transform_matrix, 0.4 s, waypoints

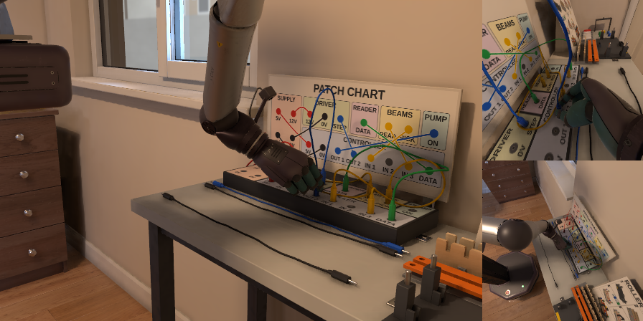R 594 -140 56, 68 -7 -73, -9 -100 1, 0, tips 15 39 124, 17 58 126, 7 45 63, -11 43 56, -22 42 51. Base. Camera -98 -701 332, 64 73 -25, 75 -66 1
matrix: 0.724 -0.089 0.684 0.594 -0.056 -0.996 -0.070 -0.140 0.687 0.013 -0.726 0.056; gripper: 0.000; thumb: 0.015 0.039 0.124; index: 0.017 0.058 0.126; middle: 0.007 0.045 0.063; ring: -0.011 0.043 0.056; little: -0.022 0.042 0.051
base: 0.000 0.000 0.000

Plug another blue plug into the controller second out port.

matrix: 0.731 -0.086 0.677 0.592 -0.058 -0.996 -0.064 -0.141 0.680 0.007 -0.733 0.063; gripper: 0.001; thumb: 0.015 0.036 0.124; index: 0.017 0.061 0.126
